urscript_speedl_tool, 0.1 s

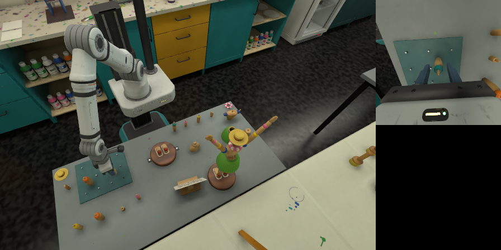R -358 870 351, 1 100 0, 45 0 -89, 44. Base. Camera 1662, 1 82 57, 100 -1 0

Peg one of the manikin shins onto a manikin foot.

speedl(in_tool([0.000, 0.001, 0.072, 0.00, 0.00, 0.00]), a=5)
rq_move(153)
set_base([0.000, 0.000, 0.00])
